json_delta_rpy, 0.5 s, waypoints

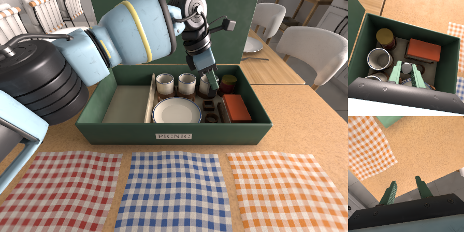R 466 -440 186, 1 0 -100, 96 -27 1, 50. L 630 -126 118, 0 -47 -88, -100 0 0, 25. Base. Head 0 48. Camera 242 0 390, 67 0 -74, 0 -100 0

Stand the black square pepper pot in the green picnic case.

{"right": {"position": {"x": -0.1, "y": -0.2, "z": 0.0}}, "left": {"position": {"x": -0.2, "y": 0.6, "z": -26.1}, "rotation": {"roll": 0.0, "pitch": 0.0, "yaw": 0.1}, "grip": 0.00}, "base": {"forward": 0.0, "left": -0.3, "turn_left": 0.0}}
